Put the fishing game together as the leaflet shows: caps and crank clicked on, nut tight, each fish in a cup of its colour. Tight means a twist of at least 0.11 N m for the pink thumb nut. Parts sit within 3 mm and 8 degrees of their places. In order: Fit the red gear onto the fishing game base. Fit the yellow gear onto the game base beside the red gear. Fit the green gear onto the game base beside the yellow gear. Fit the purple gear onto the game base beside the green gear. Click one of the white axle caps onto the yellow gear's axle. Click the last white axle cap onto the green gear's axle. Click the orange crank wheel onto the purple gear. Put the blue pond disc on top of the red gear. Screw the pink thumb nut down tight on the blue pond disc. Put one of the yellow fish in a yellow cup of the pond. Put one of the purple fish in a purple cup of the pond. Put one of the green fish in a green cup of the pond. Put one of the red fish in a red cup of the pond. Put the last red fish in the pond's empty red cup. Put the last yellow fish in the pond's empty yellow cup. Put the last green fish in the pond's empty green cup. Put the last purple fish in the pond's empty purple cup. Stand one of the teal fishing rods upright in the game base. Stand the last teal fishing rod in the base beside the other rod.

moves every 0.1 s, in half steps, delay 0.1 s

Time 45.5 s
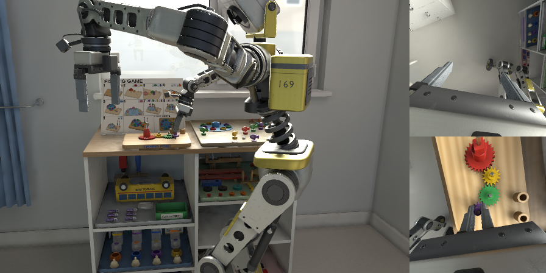C514 R466596651466594495484500599015e548516675 L437537467500600500538500593110e497495430

hold
hold
hold
hold
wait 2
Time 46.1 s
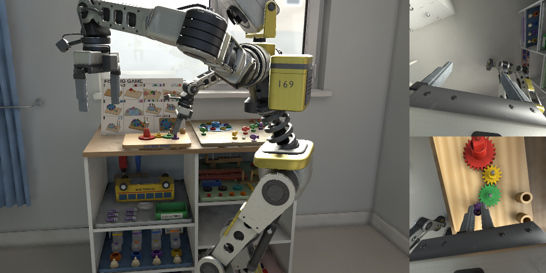C514 R466597651466594495484500599015e547517675 L437537467500600500538500593110e497495430

R502502501
hold
hold
R500502500500500500515
hold
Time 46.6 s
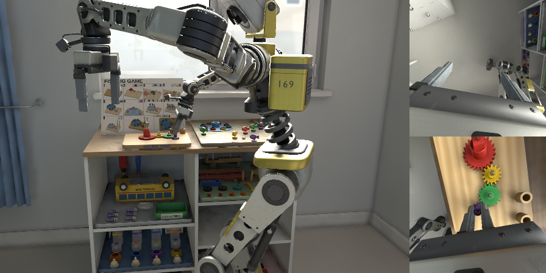C514 R466597651466594495484500599016e548517675 L437537467500600500538500593110e497495430

R500500500
hold
R500492500
R500482500e502488501
R506462502498502499500e514482504
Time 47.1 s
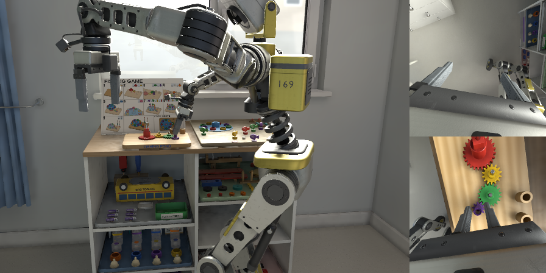C514 R466597651466594495484500599030e548517675 L437537467500600500538500593110e497495430

R519442503498506496500e528478504
R546440510497514493500e549480505
R580458515493524489500
R608480521492530486500
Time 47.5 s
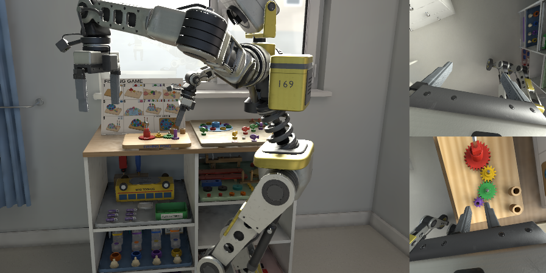C514 R471586652468594495490501599030e554512676 L437537467500600500538500593110e497495430

R618494522492534483500
R623504526493538481500
R628510526493540481500
R630514526495538482500
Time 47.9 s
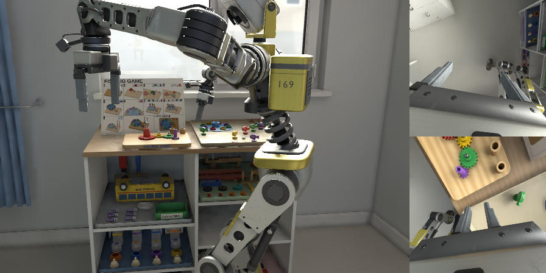C514 R496584657478597497515507599030e577514675 L437537467500600500538500593110e497495430

R629518524497538482500
R623522523497538482500e596520449
R618526522499536483500e587520444
R609530522500534486500
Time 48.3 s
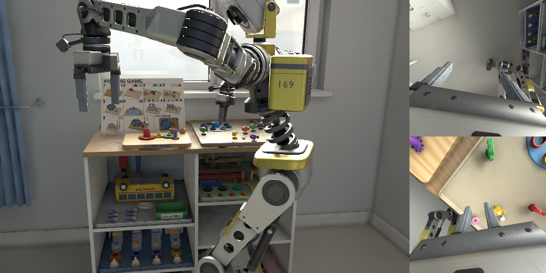C514 R524587662489599498544506590030e600518665 L437537467500600500538500593110e497496430

R599538520500530486500
R575544516500524488500
R546550510502514494500
R523546505502506497500
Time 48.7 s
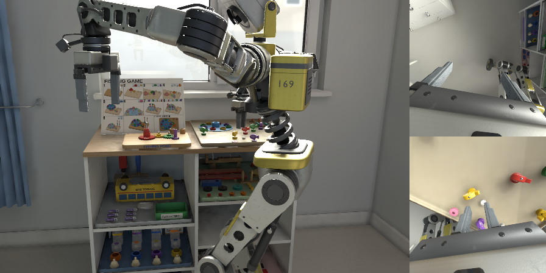C514 R544595666499600500563501577030e613519655 L437537467500600500538500593110e497495430

R509532501501502498500
R500518500e495506504
R500508500
hold
